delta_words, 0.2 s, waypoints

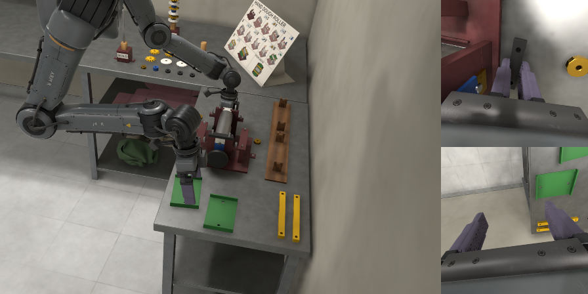R 11 832 859, 17 98 -2, 10 0 100, 94. L 122 1066 1461, -5 97 -24, 21 24 95, 17. Base. Camera 1084, 6 62 78, 99 -10 0

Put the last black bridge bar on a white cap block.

R right 0 L up 6 tipaway 0 close 17 B500500500
